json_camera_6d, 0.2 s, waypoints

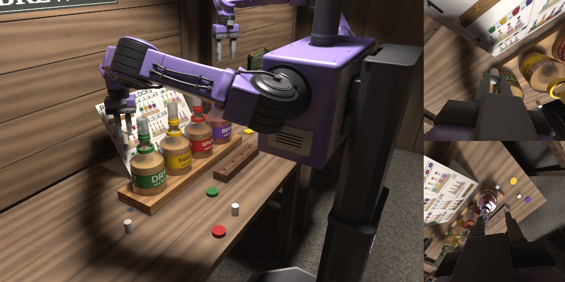R 54 -339 1267, 1 89 46, 95 -16 28, 47. L -296 -33 1075, 1 88 47, 99 -9 14, 22. Base. Camera 671, -1 -89 -46
{"right": {"position": [0.054, -0.339, 1.267], "rotation": [-0.325, -0.434, 0.840, 0.946, -0.158, 0.284], "gripper": 0.047}, "left": {"position": [-0.296, -0.033, 1.075], "rotation": [-0.165, -0.459, 0.873, 0.986, -0.085, 0.142], "gripper": 0.022}, "base": [0.000, 0.000, 0.000]}

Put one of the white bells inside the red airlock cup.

{"right": {"position": [0.055, -0.340, 1.267], "rotation": [-0.324, -0.435, 0.840, 0.946, -0.159, 0.283], "gripper": 0.047}, "left": {"position": [-0.257, -0.100, 1.074], "rotation": [-0.164, -0.456, 0.875, 0.986, -0.087, 0.139], "gripper": 0.000}, "base": [0.000, 0.000, 0.000]}
